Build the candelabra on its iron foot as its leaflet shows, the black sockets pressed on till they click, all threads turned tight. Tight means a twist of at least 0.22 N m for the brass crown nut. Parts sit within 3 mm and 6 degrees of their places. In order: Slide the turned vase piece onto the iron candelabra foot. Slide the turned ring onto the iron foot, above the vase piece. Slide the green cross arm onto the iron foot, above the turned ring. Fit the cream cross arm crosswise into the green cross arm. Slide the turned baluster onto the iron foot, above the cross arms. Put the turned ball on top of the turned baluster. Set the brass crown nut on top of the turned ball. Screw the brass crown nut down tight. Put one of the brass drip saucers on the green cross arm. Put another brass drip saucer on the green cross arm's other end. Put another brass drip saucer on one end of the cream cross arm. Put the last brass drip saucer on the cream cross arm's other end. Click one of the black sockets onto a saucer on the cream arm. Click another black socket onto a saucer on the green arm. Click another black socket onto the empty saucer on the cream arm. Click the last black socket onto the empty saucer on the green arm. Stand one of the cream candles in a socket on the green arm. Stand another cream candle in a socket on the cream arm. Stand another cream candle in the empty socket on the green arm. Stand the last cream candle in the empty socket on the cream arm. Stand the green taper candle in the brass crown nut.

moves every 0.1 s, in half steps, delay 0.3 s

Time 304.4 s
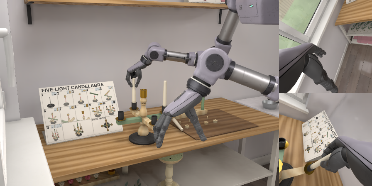C515 R495586617498600503403498526012t515534624i522561625m505562625r488543556l472541551e597545589 L528579423513597482598484487096t515512623i526395624m505394625r484394622l460398603e623548426

Rt500492500i501507500m500507500r500499503l500499502
Rt500492501i501507500m500507500r500498506l501498505
Rt500495500i500504500m500503500r500497507l501498506
R500494500t500498500r500498506l500498506
R500470500t500498500i500501500m500501500r500499504
R500444500i500502500m500502500
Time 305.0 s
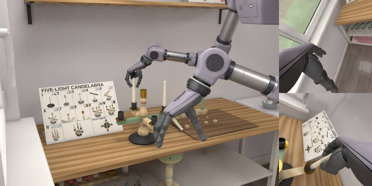C515 R495586617498600503403498526026t515527624i522568625m505568625r488541560l473539554e597545589 L528579423513597482598484487096t515512623i526395624m505394625r484394622l460398603e623548426

R500428502498502498500t500496500i500504500m500504500l500500501
R503428506498504498500r500500501l500500501
R512452522495518497500
R527486538493534493500m500501500
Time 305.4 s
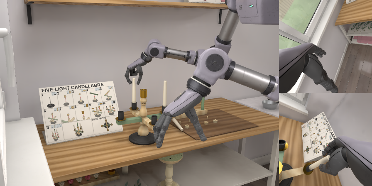C515 R495578617498600503404498526030t515525624i522569625m505569625r489540565l473537559e597543593 L528579423513597482598484487096t515512623i526395624m505394625r484394622l460398603e623548426

R548516557490552488500
R565536568489564484500
R577550572489570482500
R583556569491572481500
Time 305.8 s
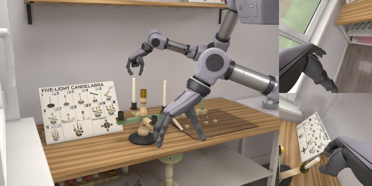C515 R499571623502600499410502543035t515522624i523572625m505572625r489540566l473537559e599539599 L528579423513597482598484487096t515512623i526395624m505394625r484394622l460398603e623548426

R587556566495574485500
R586552562498574488500
R590550562502574489500
R592546561507572491500
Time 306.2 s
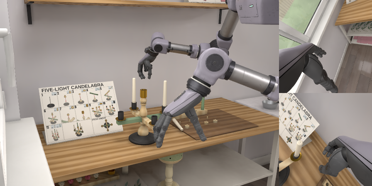C515 R516581637511599487444517581035t515522624i523572625m505572625r489540566l473537559e605536605 L528579423513597482598484487096t515512623i526395624m505394625r484394622l460398603e623548426

R596546561509574492500
R598544560511574494500
R597540558516572497500
R597536554520570499500
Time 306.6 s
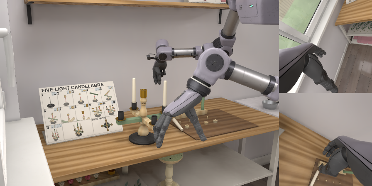C515 R535592650509598483496518598035t515522624i523572625m505572625r489540566l473537559e611534608 L528579423513597482598484487096t515512623i526395624m505394625r484394622l460398603e623548426

R594532549520566501500
R582526543520558501500
R564518532516542501500
R544512519513528502500
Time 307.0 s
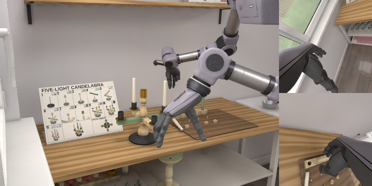C515 R556600663503600491547506588035t515522624i523572625m505572625r489540566l473537559e616531611 L528579423513597482598484487096t515512623i526395624m505394625r484394622l460398603e623548426

R522506510506516501500
hold
hold
R500500500
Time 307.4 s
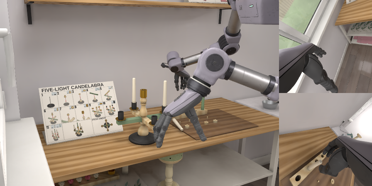C515 R568604669501600501570499571035t515522624i523572625m505572625r489540566l473537559e619530611 L528579423513597482598484487096t515512623i526395624m505394625r484394622l460398603e623548426

hold
hold
R500524498
R500550498498498502500t500501500m500498500
R499564496t500505500i500496500m500495500
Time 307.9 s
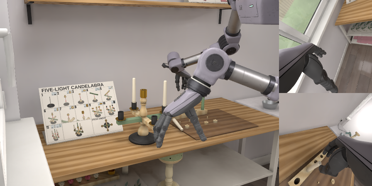C515 R568604670501600501571499570035t515522624i523572625m505572625r489540566l473537559e618530611 L528579423513597482598484487096t515512623i526395624m505394625r484394622l460398603e623548426

R500564498t500508500i499493500m500492500
R498554498t500510500i499490500m500490500
R500542498t500505501i499494501m500498500
R500524500t501509498i500496499m500495498r500500499l500500499
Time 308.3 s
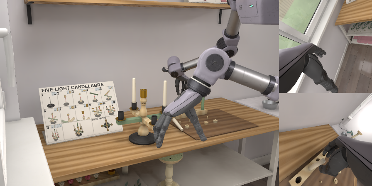C515 R568614669500600500570500571030t515525624i523570625m505569625r489540566l473537559e612536605 L528579423513597482598484487096t515512623i526395624m505394625r484394622l460398603e623548426

Rt500499500i500499500m500498500r500500501l500500501
Rt500501500i500497500m500496500r500500501l500500501
Rt500497501i500501500m500497501
Rm500496500
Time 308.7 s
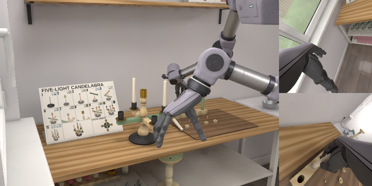C515 R568621669500600500570500571013t515534624i522562625m505562624r489540566l473537559e608538602 L528579423513597482598484487096t515512623i526395624m505394625r484394622l460398603e623548426

Rm500495500r500500499l500500499
Rm500495500
Rt501513496i500495499m500496498
Rt502524491i499490497m500492495r500500497l500500497
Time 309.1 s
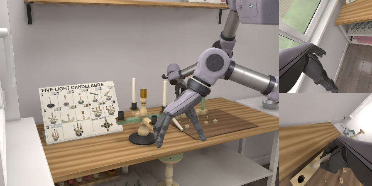C515 R568621669500600500570500571015t515531625i522563625m505558625r489540567l473537560e608538602 L528579423513597482598484487096t515512623i526395624m505394625r484394622l460398603e623548426

Rt502521493m500493496
Rm500490495r500500497
Rt502522492i499490497m500488494r500500497l500500498
Rt502525489i499488495m500486492l500500498
